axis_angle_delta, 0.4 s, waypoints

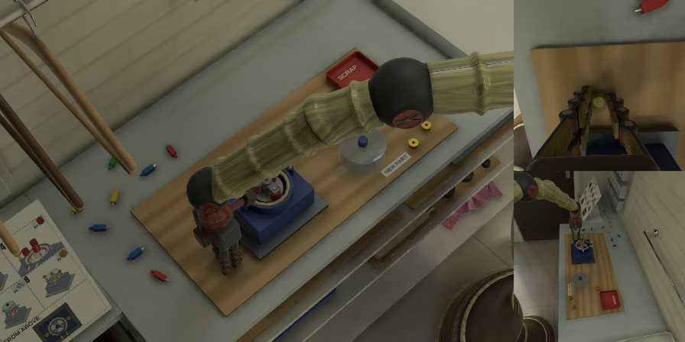R 602 519 30, -1 -1 -100, 99 -17 -1, 24. Camera -20 1000 1563, 39 -38 -84, -76 -64 -7

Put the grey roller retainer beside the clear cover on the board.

position: 0.0 0.1 0.1; rotation: 0.18 -0.23 -0.96 0.5; gripper: 3.0
